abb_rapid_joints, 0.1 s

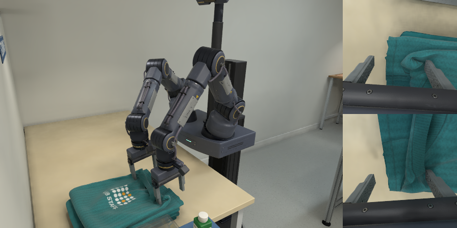R joints -41 75 -11 60 -1 63 128, 478 145 72, -13 0 -99, 99 1 -13, 92. L joints 4 45 -18 90 -12 49 -97, 476 331 74, -13 0 -99, 99 1 -13, 92. Torso joints 558. Base. Camera 899 935 625, -54 -78 -32, -82 57 1
T_ROB_R: MoveAbsJ [-41.2,75.4,-11.1,59.9,-0.7,63.3,127.6], vmax, fine, tool0;
T_ROB_R: g_MoveTo 91.8;
T_ROB_L: MoveAbsJ [3.8,44.6,-17.8,89.7,-11.8,49.3,-96.9], vmax, fine, tool0;
T_ROB_L: g_MoveTo 91.8;
Set_torso [557.6];
Set_base [0.0,0.0,0.0];

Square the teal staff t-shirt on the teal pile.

T_ROB_R: MoveAbsJ [-42.4,73.9,-11.0,63.6,-0.4,61.3,128.4], vmax, fine, tool0;
T_ROB_R: g_MoveTo 91.7;
T_ROB_L: MoveAbsJ [3.8,43.1,-18.1,93.0,-12.4,47.6,-96.9], vmax, fine, tool0;
Set_base [0.0,0.1,0.0];
